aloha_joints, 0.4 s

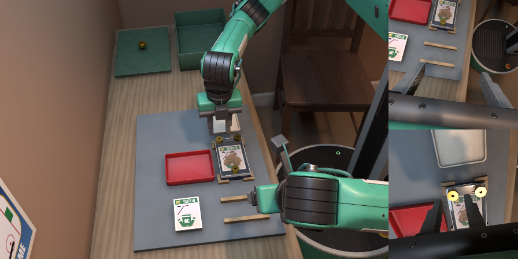R joints 49 -4 -65 77 -138 102 158, 542 123 885, 0 -1 -100, -100 4 0, 36. L joints 11 57 -2 98 -84 98 -78, 489 426 985, -3 -61 -79, -100 6 -1, 90. Torso joints 727. Camera 680 830 1603, -7 -71 -70, -99 15 -6
[0.189, 0.987, -0.027, 1.718, -1.471, 1.709, -1.363, 0.82, 0.856, -0.066, -1.126, 1.345, -2.404, 1.783, 2.757, 0.32, 0.727]

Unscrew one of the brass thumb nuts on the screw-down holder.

[0.189, 0.987, -0.027, 1.717, -1.471, 1.709, -1.363, 0.82, 0.825, -0.069, -1.148, 1.293, -2.434, 1.718, 2.765, 0.32, 0.727]
